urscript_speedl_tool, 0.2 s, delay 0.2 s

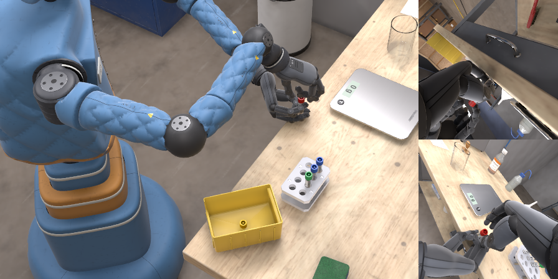R 136 1317 1178, 0 100 -1, 100 0 -8, 29, tips 17 24 123, 26 70 125, 6 70 125, -13 40 67. L 150 1380 1179, 94 3 -33, 32 -33 89, 0, tips 26 -49 119, 25 -58 122, 6 -30 79, -13 -47 116. Camera 1409, -6 78 62, 100 7 0

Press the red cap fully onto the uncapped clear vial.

speedl(in_tool([-0.002, -0.003, 0.001, 0.00, 0.00, -0.04]), a=5) # right
rq_move(176) # right
set_thumb([0.000, 0.000, 0.000]) # right
set_index([0.000, 0.000, 0.000]) # right
set_middle([0.000, 0.000, 0.000]) # right
set_ring([0.000, 0.000, 0.000]) # right
speedl(in_tool([0.000, -0.001, 0.000, 0.00, 0.00, 0.00]), a=5) # left
rq_move(254) # left
set_thumb([0.000, 0.000, 0.000]) # left
set_index([0.000, 0.000, 0.000]) # left
set_middle([0.000, 0.000, 0.000]) # left
set_ring([0.000, 0.000, 0.000]) # left
